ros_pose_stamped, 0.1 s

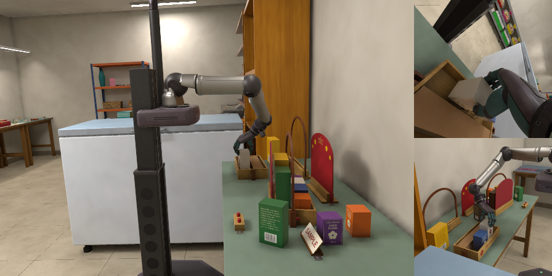R 382 292 127, -3 35 -94, -100 -7 1, 54, tips 15 11 125, 21 80 125, 4 80 126, -13 80 122, -27 76 109. Base. Camera 330 -1430 523, -9 98 -17, 100 8 -5
pose: {position: {x: 0.3819, y: 0.2916, z: 0.1272}, orientation: {x: -0.720, y: 0.671, z: 0.133, w: 0.119}}
gripper: {position: 0.0538}
thumb: {thumb_x: 0.0148, thumb_y: 0.0115, thumb_z: 0.1245}
index: {index_x: 0.0206, index_y: 0.0802, index_z: 0.1251}
middle: {middle_x: 0.0043, middle_y: 0.0802, middle_z: 0.1257}
ring: {ring_x: -0.0127, ring_y: 0.0803, ring_z: 0.1219}
little: {little_x: -0.0271, little_y: 0.0764, little_z: 0.1092}
base: {forward: 0.0000, left: 0.0000, turn_left: 0.000}

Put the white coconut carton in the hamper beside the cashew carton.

pose: {position: {x: 0.3812, y: 0.2916, z: 0.0994}, orientation: {x: -0.719, y: 0.671, z: 0.133, w: 0.119}}
gripper: {position: 0.0386}
thumb: {thumb_x: 0.0146, thumb_y: 0.0197, thumb_z: 0.1241}
index: {index_x: 0.0202, index_y: 0.0772, index_z: 0.1256}
middle: {middle_x: 0.0043, middle_y: 0.0772, middle_z: 0.1250}
ring: {ring_x: -0.0124, ring_y: 0.0793, ring_z: 0.1217}
little: {little_x: -0.0272, little_y: 0.0762, little_z: 0.1092}
